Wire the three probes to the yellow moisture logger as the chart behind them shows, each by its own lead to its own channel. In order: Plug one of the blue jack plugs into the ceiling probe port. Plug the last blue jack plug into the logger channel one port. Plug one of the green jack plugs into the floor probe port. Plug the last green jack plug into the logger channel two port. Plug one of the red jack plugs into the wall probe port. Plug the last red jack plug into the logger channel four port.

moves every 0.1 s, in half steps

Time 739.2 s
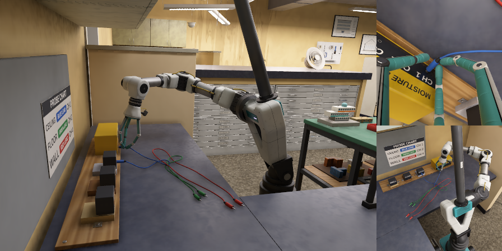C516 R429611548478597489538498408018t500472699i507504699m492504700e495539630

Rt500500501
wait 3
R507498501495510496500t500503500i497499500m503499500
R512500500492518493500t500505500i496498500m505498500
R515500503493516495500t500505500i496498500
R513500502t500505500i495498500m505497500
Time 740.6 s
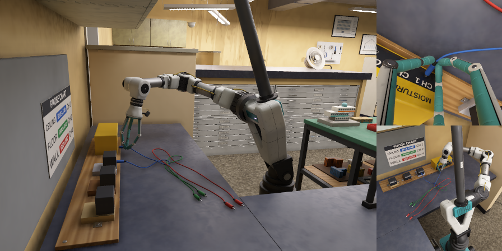C516 R431612549480597487531494405005t500483700i504501701m495502702e497540632

R499498498t500511496i481490491m520490491
R498496497t500511496i481490491m521490491
R495496496t500512496i479490490m522490490
R493494495t500514495i476488488m524488488
R488494495t500517494i473487486m526487486
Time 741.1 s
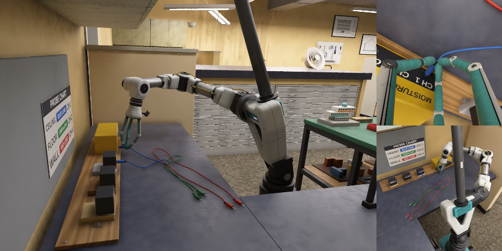C516 R431612549481597487531494405002t500485699i504500701m497500701e496540631

R483492494t500519493i470485484m529485484
R480494493t500521492i467484482m531484483
R478494494t500522491i465482480m532483481
R480496493
R484498493501500502500
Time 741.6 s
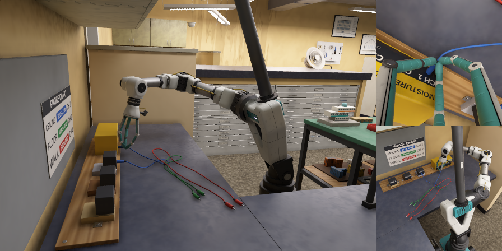C516 R429611548481597488530494405000t500487697i507500701m500500699e495540630

Rt500520493
Rm529483483
hold
hold
R495500496
R502502499t500517494i465484482m524485486
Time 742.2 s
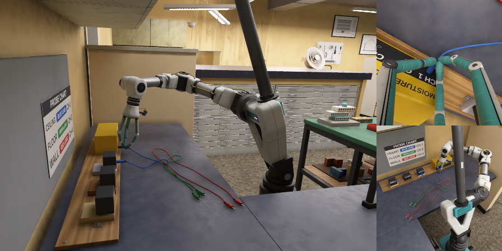C516 R428611548481597488530494405002t500487697i508500702m502500699e494540629

R507502501t500511497i472488487m517489491
R508502502t500506499i479492491m511493495
R508502502t500504500i482493493m509494496
hold
Ri482492492m511493495
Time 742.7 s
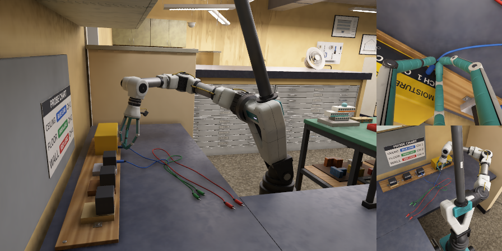C516 R429612549480597488530494405002t500486699i506501702m499500700e495540630

Rt500507498i481492491m513492494
Rt500508498i479491491m515492494
Rt500492500i503504499m494504500
Rt500493499
Rm494503500
Rt500494500i501500498
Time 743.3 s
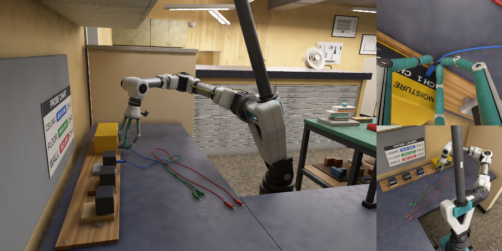C516 R429612549480597488530494405012t500479698i507505701m494504699e496541631

Rt500496501m496501500
Rt500498501m495501500
Rt500501501i501500500m495500500
Rm500499500
Rm502499500
Rm503499500
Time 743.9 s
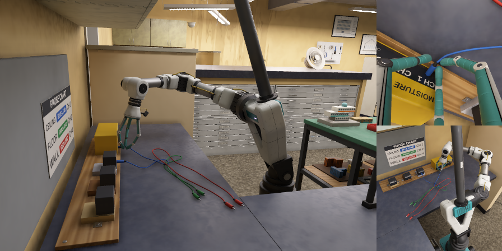C516 R429612549480597488530494405016t500476699i507505699m490505700e496541631

Rm504499500
Rm505499500
Rm505498499
hold
R503494498m499500500
R514476501m498500500
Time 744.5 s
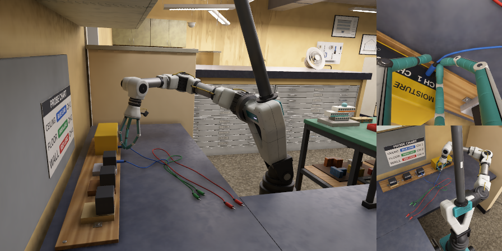C516 R429612549480597488530494405013t500476699i507505699m495504699e496541631

R530456504500498500500m497500500e514482513
R557442512500490500500t500499500
R580442513500480500500
R591454500501470497500
R589468478501462497500
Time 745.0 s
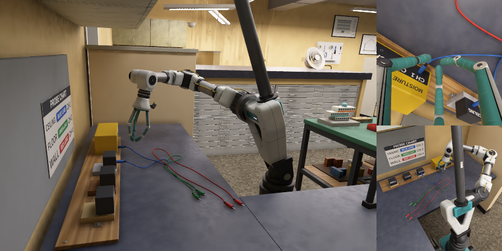C516 R440603551481597486537494407015t500475699i508504699m492504699e502537637

R578484455503458496500
R567496435503456498500
R561504425503456498500e473492464
R558506420503456498500
R558504420501456497500
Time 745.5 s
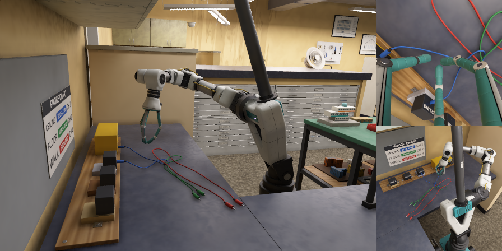C516 R456601539488598483565495424015t500475699i508504699m492504699e498535632

R557504421501456497500
R555506422501456497500
R557506421502456499500
R557506421502456499500
R557504421502458499500e470496437
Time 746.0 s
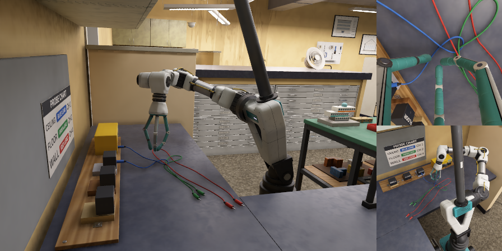C516 R469602521495598482587495451015t500475699i508504699m492504699e490535619

R557506421502458499500e471494431
R557506421503456501500
R558506420503456501500
R557506421503456501500
R556506419500458500500
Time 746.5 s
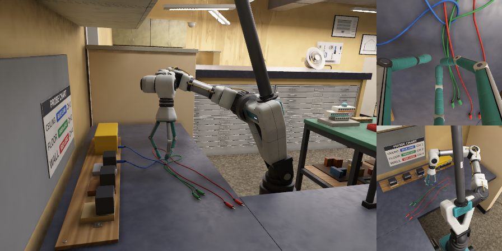C516 R483604501502599484599496486015t500475699i508504699m492504699e483533601

R556506419500458500500
R558506420501456502500
R558504420503456501500
R558504420503456501500
R556506419501458502500
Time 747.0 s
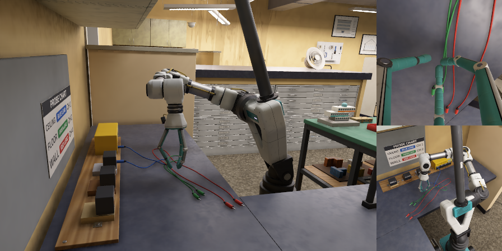C516 R495606483507599487598496520015t500475699i508504699m492504699e479534580

R557508421501458502500e500506409
R558510420501458502500
R558514420501458502500
R558518420501460502500
R551522428501470502500
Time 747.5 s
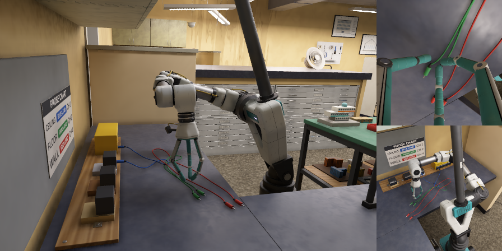C516 R507609465510599491586496551015t500475699i508504699m492504699e480535558

R544522439498482501500
R528516464498492501500
hold
hold
R502498499
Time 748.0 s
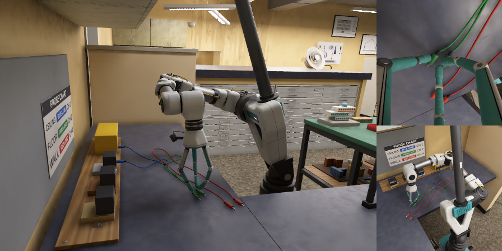C516 R513612457510599492582497558015t500475699i508504699m492504699e482537549

hold
R502502499
R500514500500498500500
R498530501500496500500
R498536501
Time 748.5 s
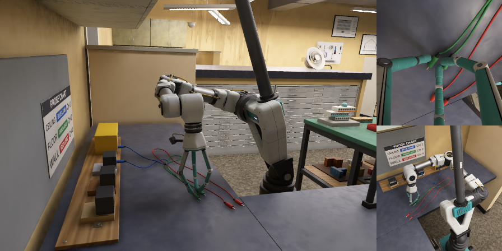C516 R513615457510599492581497558015t500475699i508504699m492504699e482539549

R500534500
R502522499
hold
Rt500500501
Ri501500502
Rt500500502
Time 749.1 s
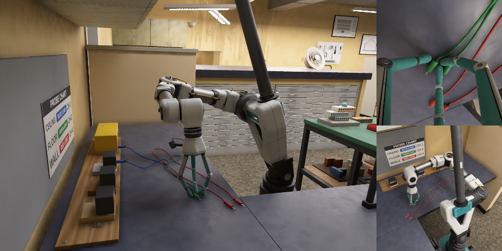C516 R512619457510599491581497559015t500476699i507505699m492504699e481541549

Ri501499502
Rt500504500i497498500m504498500
R502506499t500507499i495497499
Rm504498500
Rt500506500i497498500m504499500
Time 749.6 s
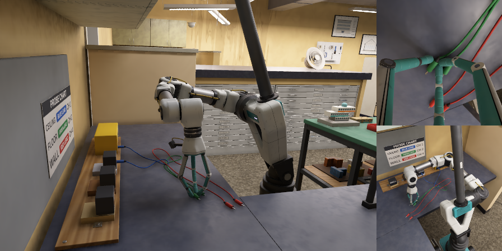C516 R512619457510599491581497559008t500481699i505503699m494503700e481541549

Rt500503499i495497498m506497497
R503506498t500513496i483490492m518490491
R503508498t500522491i472484484m529484484
Rt500525490i469482482m533482481
hold
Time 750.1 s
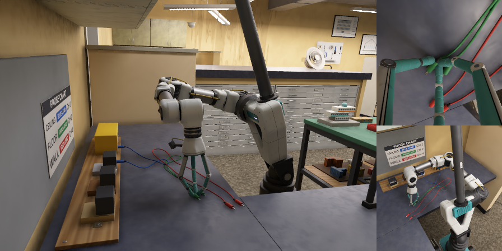C516 R512619457510599491581497559004t500484698i503502698m496502699e481541549

hold
R502484499
R500464500
R489448501500512500500t500519493i473485485m528484484
R480446504500524500500t500515495i479488489m523487488
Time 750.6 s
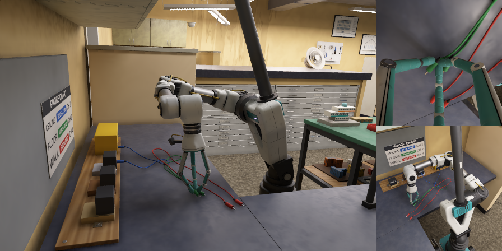C516 R511614457510599491582497558004t500484698i503502698m496502699e481539549

R469458506502536499500
R464470506502540499500
R463482504500542500500
R463488504500542500500
R462492505500542500500
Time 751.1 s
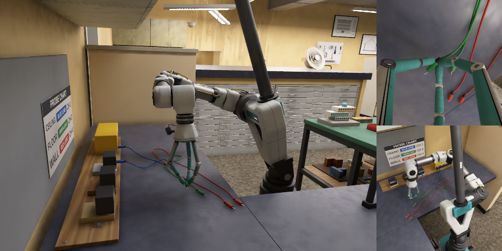C516 R503608459507599489595496531004t500484698i503502699m495502699e481534554

R463494507500542500500e499488519
R463496507501542502500
R462496505501542502500
R462496505500542500500
R462496505500542500500
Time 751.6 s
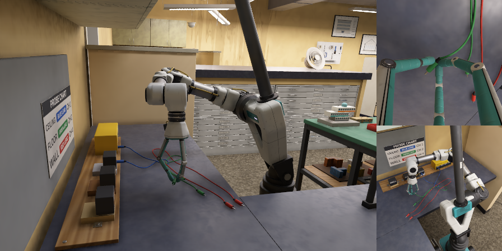C516 R494607460503599488600496498004t500484698i503502699m495502699e482531558

R462494505500542500500
R462494505501542502500
R462496505501542502500
R462496505500542500500
R462494505500542500500
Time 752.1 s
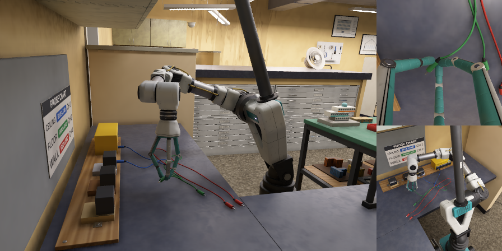C516 R485607462499599488595497469004t500484698i503502699m495502699e482529560

R462494505500542500500
R461496503501542502500
R461496503500542500500
R463496503500542500500
R462496501498542501500
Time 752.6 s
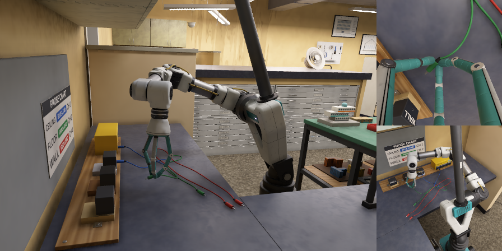C516 R475606463495599488578496437004t500484698i503502699m495502699e482527561

R463498500501542502500
R462498498501542502500
R461498496501542502500
R459500496500542500500
R458502494500542500500
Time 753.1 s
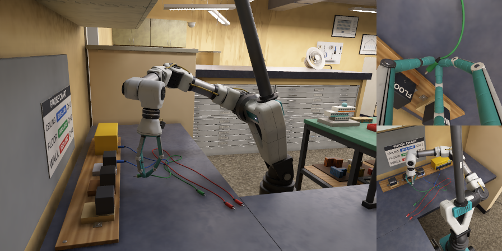C516 R465606464491599491553497415004t500484698i503502699m495502699e483526559

R457504492500540500500
R455504489499528503500
R452504488499516503500
R465504490
hold
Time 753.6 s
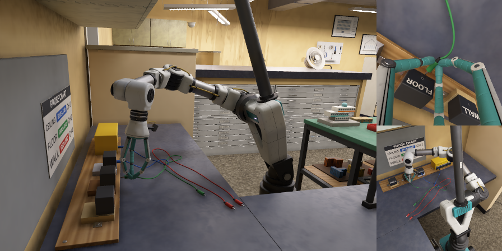C516 R455607462490599492535496406004t500484698i503502699m495502699e483528554

hold
hold
R496498497
R490500494499496503500
R487502493
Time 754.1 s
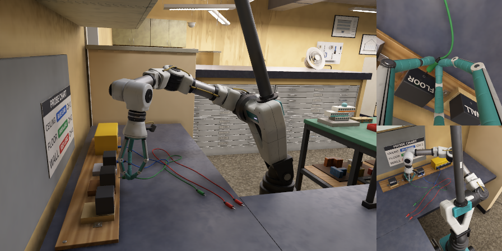C516 R453607461489599492535497407004t500484698i503502699m495502699e483529554

hold
R494498497
R496498497
R496498497
R496498497
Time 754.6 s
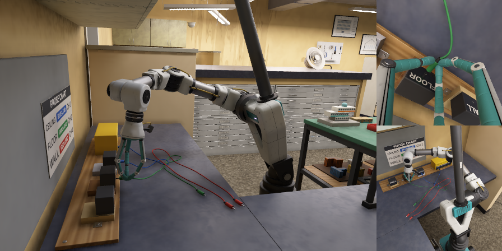C516 R451608461488599492537497407004t500484698i503502699m495502699e483530553

R496498497
hold
Rt500516495i477486488m525486487
Rt500519494i474485486m528484485
Rt500522492i471483483m530483482
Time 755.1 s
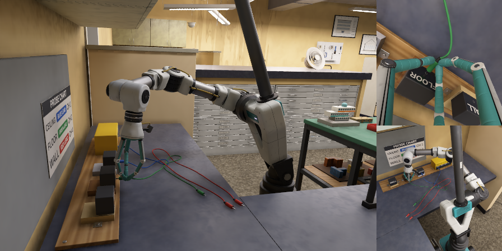C516 R451608461489599492537496407004t500484698i503502699m496502699e483530553

Rt500523491i469482482m532482481
R496498497
R492496498m531482482
R492496498499500503500
R494498497498500505500
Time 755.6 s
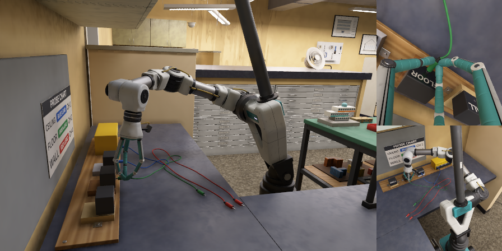C516 R450608460488599492537496407003t500484698i504502699m496502699e483530552

R502498499499500507500
R506498499499500507500e503492505
Re503494501
R504498500t500519493i473485485m528484484
Rt500515495i478488489m523487488
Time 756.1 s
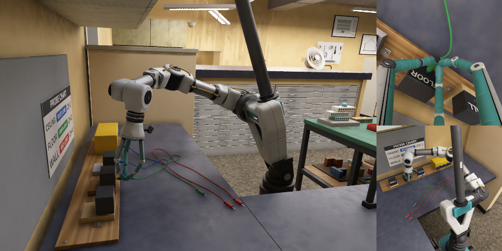C516 R450608460485598491537497407004t500484698i503502699m496502699e484528553

hold
hold
Rt500491500i504503501m497502501
Rt500492499m497502500
Rt500493499
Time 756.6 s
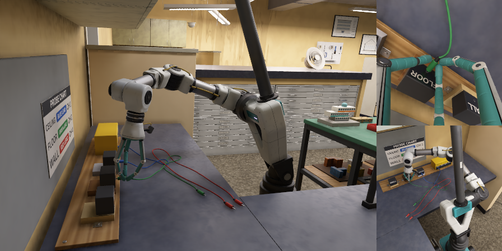C516 R450608460485598491537497407011t500478697i506503699m494503700e484528553

Rt500493500
Rt500496502i501500500
hold
Rt500500502
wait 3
R510502501494508506500t500503500i498499500m502499500
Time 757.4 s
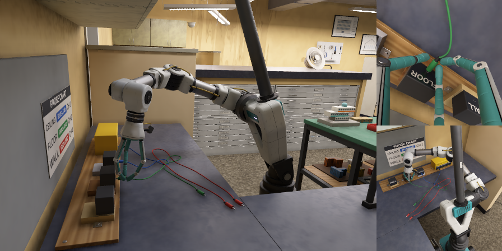C516 R450608460485598491537497407017t500472700i508504700m493504699e484528553

R515506503489514509500t500505500i496498500m504498500
R519504505490514508500t500505500i496498500
R515502506t500505500i496498500m504498500
Rt500505500i495497500m505498500
R504500503500500500500t500505500i495497500m506498500
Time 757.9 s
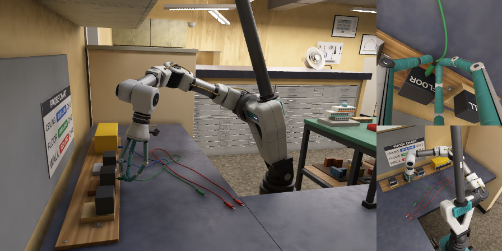C516 R452609461480597487530494405008t500480700i504502701m495502700e484526557

Rt500505500i494497499m507497499
Rt500505500
Rt500501500i495498498m505498498
Rt500508498i486492494m514493494
R499498498t500513495i479489490m520489490
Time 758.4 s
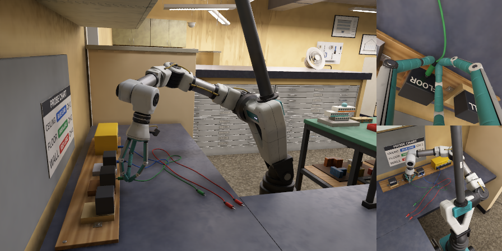C516 R452609461480597487530494405004t500484700i504502701m496501701e484526558

R498498497t500514495i477487489m522488489
R495498496t500514495m522489489
R490496494t500515494i473486486m523488488
R485496494t500518493i470485484m526487486
R481496495t500520493i467483483m528485485
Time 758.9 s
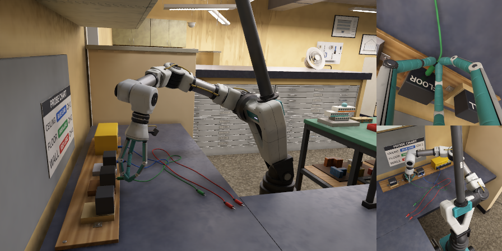C516 R452608461481597488530494405000t500487698i506501701m499499699e484526557

R478496494t500521492i464482480m530484483
R476496495
R476496495m529484483
R481498495
hold
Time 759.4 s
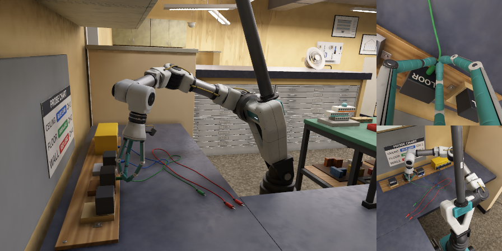C516 R450608461481597488530494405003t500487698i508500702m503499699e483527556

hold
R484496495
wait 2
R494498497
R502498499
R506498499
R509498500
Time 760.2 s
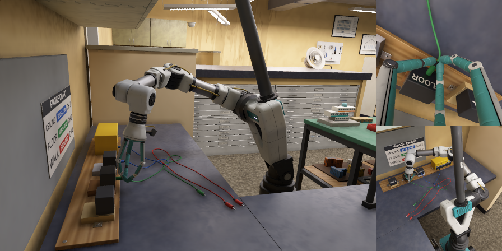C516 R450609461480597488530494405003t500487698i508500702m502500699e483527556

R509498500
hold
hold
Rt500492500i493501496m499500498
Rt500494499i502506499m493503500
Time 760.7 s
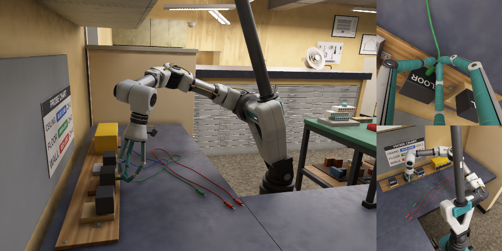C516 R450609461480597487530494405002t500486698i507499702m501500699e483526557

Rt500495499m493504501
Rt500493500i501503499m495504501
Rt500495502
Ri499500499
Rt500500501
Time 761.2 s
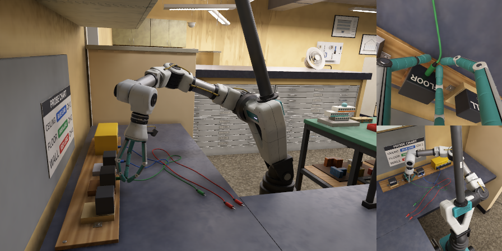C516 R451609461480597487530494405015t500476699i508504700m493504699e483526557

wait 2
R515478503
R529458507500498500500
R545452511500486500500
R553462514500472500500t500500501
R553478514502462499500
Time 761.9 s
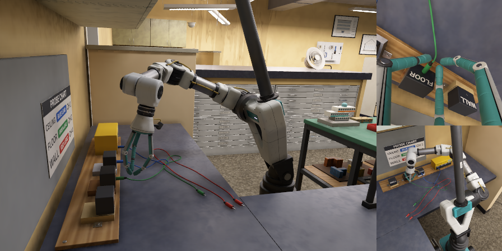C516 R456603462480597486535494406015t500476699i507504700m493505699e484522561

R550484511502458499500
R546490509502456499500
R545494507502456499500
R544498505502456499500
R545500503502456499500
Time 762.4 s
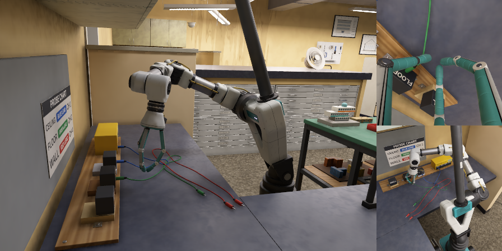C516 R468600464487597481566494425015t500476700i507504700m493505699e483523567

R547502502502456499500
R547504502502456499500
R546506500502456499500e494514506
R544508501502456499500
R544508501503456501500
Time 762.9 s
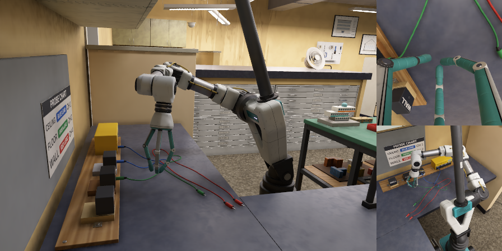C516 R478602464494598479587495452015t500476700i507504700m493505699e482526569

R543508499503456501500
R545508498503456501500
R545508498502456499500
R545508498502456499500
R545508498500456500500
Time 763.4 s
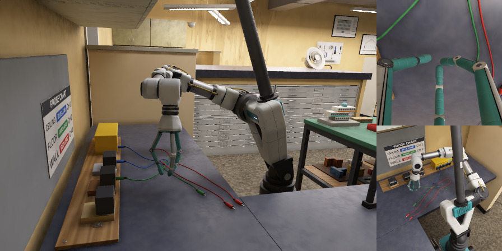C516 R488604465501598480599495484015t500476700i507504700m493505699e481529568

R546508497501456502500
R546508497501456502500
R545510498503456501500
R545508498502456499500
R545508498500456500500
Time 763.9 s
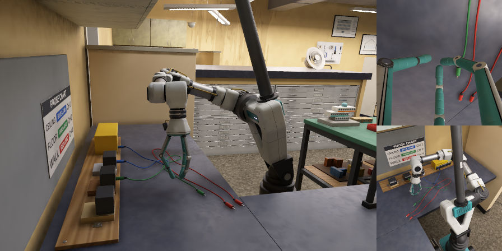C516 R498606464507598482598496519015t500476700i507504700m493505699e480533565

R545510498500456500500
R545512498501456502500
R544512496501456502500
R544512496501456502500
R544514496501458502500
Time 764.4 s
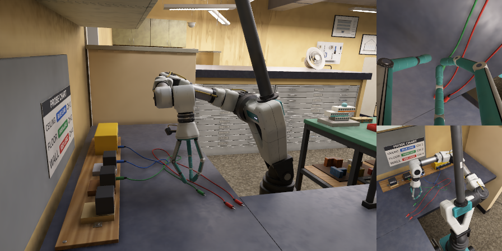C516 R508609464512598486586497551015t500476700i507504700m493505699e479537561

R547516499501462502500
R549518498501470502500
R536514498500482500500
R518506499500492500500
hold
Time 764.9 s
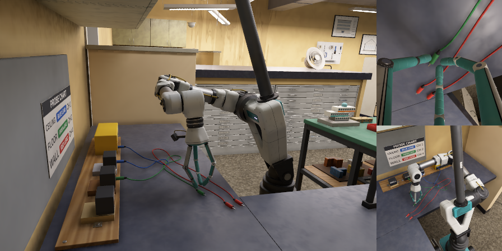C516 R516612464514598489574497568015t500476700i507504700m493505699e480539557

R502498499
hold
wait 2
R500514500502498499500
R498530501502496499500
R498540501
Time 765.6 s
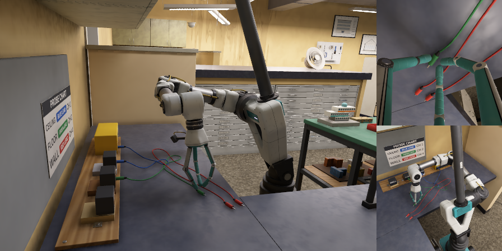C516 R516614464515598489573497568015t500476700i507504700m493505699e479541557

R500534500
R502522499
hold
Rt500499500i501500500
Rt500498500i502499500
Rt500497500i503499501
